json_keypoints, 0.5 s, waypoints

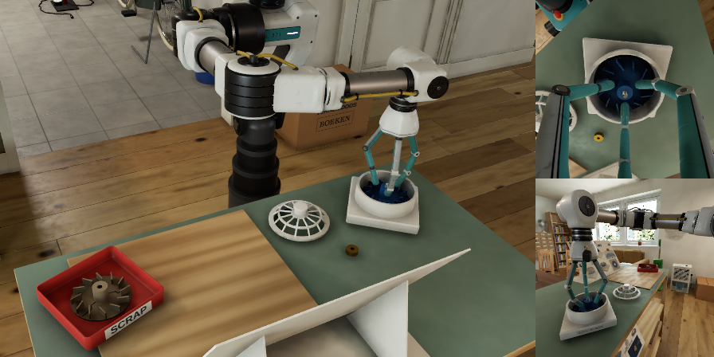R 444 138 70, 4 -1 -100, 86 50 3, 41, tips 0 -27 199, 23 14 199, -23 13 199. Camera 1292 -591 826, -73 36 -58, 40 91 6
{"arm": {"points": [439.4, 138.4, 189.8, 417.4, 122.4, 69.0, 470.2, 153.0, 70.7], "thumb": [0.0, -26.9, 199.5], "index": [23.4, 13.6, 199.4], "middle": [-23.2, 13.5, 199.2]}}

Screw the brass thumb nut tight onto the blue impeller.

{"arm": {"points": [480.8, 81.4, 235.8, 459.6, 65.4, 115.0, 511.7, 95.7, 116.8], "thumb": [0.0, -27.0, 199.5], "index": [23.7, 14.1, 199.4], "middle": [-22.9, 13.4, 200.1]}}
